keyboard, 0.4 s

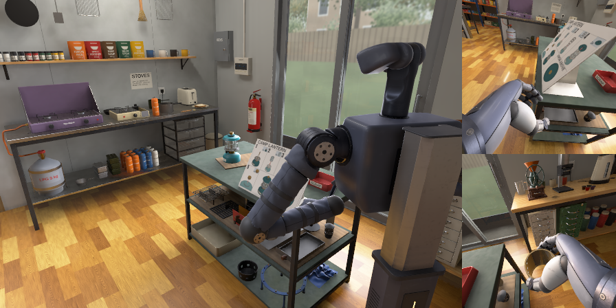R 708 606 1217, -13 72 68, 98 0 18, 64, tips 15 7 124, 21 85 125, 4 88 125, -13 86 121, -28 83 110. L 353 662 1075, 38 72 58, 84 0 -55, 40, tips 15 -19 124, 21 -74 125, 4 -75 125, -13 -75 121, -27 -77 109. Base. Camera 1503, 0 35 94, 100 1 0

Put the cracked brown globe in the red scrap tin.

R> x15 L> d1 B 15 1 7.0
